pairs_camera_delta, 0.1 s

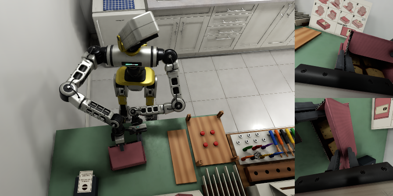R -150 290 1121, 7 82 57, 18 56 -81, 23. L -41 290 1187, 22 94 -27, -97 18 -15, 2. Base. Camera 1266, 1 -49 -87

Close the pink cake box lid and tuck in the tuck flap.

R: position x=+0 y=+3 z=+2 rotation rx=-0.2 ry=+0.2 rz=+0.1 grip=-1 | L: position x=-1 y=-1 z=+2 rotation rx=+0.1 ry=-0.4 rz=+0.8 grip=+28 | base forward=+0 left=+0 turn_left=+0.0
